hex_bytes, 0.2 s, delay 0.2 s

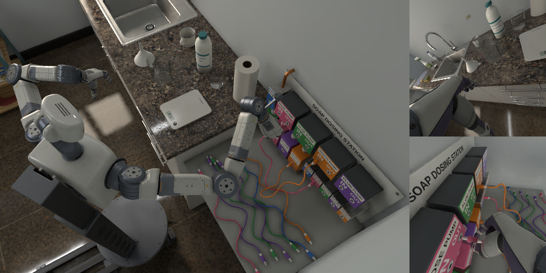R 280 1145 695, 41 78 47, 42 29 -86, 3, tips 15 34 125, 15 60 126, 6 45 63, -10 43 55, -22 42 50. L -526 1103 903, 0 100 0, -47 0 -88, 96, tips 15 12 123, 21 -106 124, 4 -106 125, -13 -107 122, -28 -104 102. Base. Camera 1375, -4 87 50, 100 4 0

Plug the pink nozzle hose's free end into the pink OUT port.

8307F681F7FF80B7FEFFF800800800800800800800800800800800800800800800800800800800800800000800800800800800800800800800800800800800800800800800800
